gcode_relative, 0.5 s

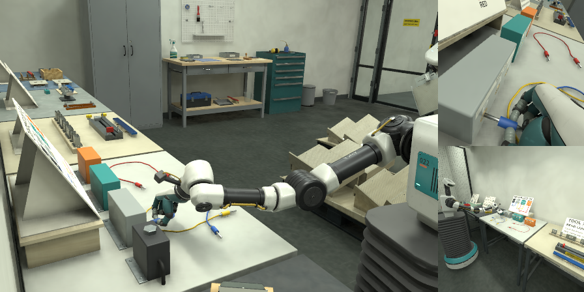R 740 -324 31, 34 7 -94, 20 -98 0, 2, tips 18 34 106, 18 58 108, 7 45 63, -11 43 56, -22 42 51. Base. Camera 903 671 612, -31 -90 -32, -95 32 3

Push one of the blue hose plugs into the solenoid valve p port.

G91 G1 X18.2 Y3.1 Z1.5 A2.3 B-12.5 C-0.3 S0.0
